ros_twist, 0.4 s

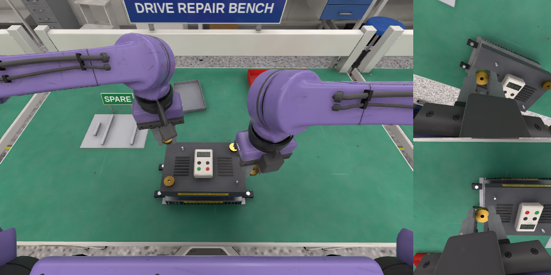R 302 -105 187, 0 -1 -100, -19 98 -1, 23. L 385 99 187, -1 1 -100, 20 -98 -1, 23. Base. Head 0 56. Camera 122 0 572, 57 0 -82, 0 -100 0

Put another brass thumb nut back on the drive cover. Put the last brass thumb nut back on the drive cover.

right_twist: {linear: {x: -0.007, y: 0.029, z: -0.034}, angular: {x: 0.00, y: 0.02, z: 0.28}}
right_gripper: {position: 0.014}
left_twist: {linear: {x: 0.009, y: -0.033, z: -0.034}, angular: {x: 0.00, y: 0.00, z: 0.27}}
left_gripper: {position: 0.014}
cmd_vel: {linear: {x: 0.000, y: 0.000}, angular: {z: 0.000}}
head: {pan: 0.00, tilt: 0.00}
